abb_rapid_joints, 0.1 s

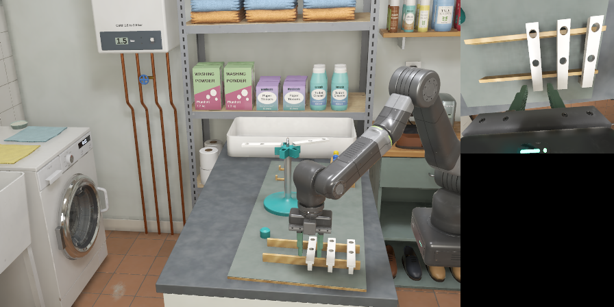R joints -43 47 68 0 65 137, 532 355 65, 0 0 -100, -100 7 0, 40. Torso joints 454. Base. Camera 544 1570 819, 15 -92 -36, -99 -14 -4
MoveAbsJ [-43.3,46.7,68.0,-0.2,65.1,137.5], vmax, fine, tool0;
g_MoveTo 39.7;
Set_torso [454.4];
Set_base [0.0,0.0,0.0];

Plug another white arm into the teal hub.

MoveAbsJ [-43.3,47.6,69.1,-0.2,63.1,137.4], vmax, fine, tool0;
Set_base [0.1,0.0,0.0];
